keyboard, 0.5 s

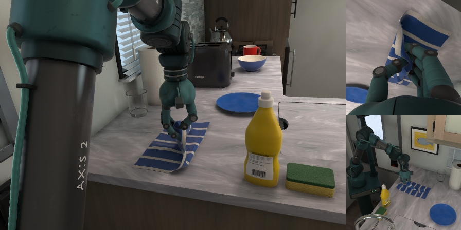R -9 340 645, 0 100 0, -100 0 -7, 0, tips 0 0 140, 35 1 144, 12 11 147, -12 11 147, -35 1 144. Camera 1331, -3 41 91, 100 8 0

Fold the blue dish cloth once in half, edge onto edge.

> a15 f6 s1 q10 ring 0 -1 0
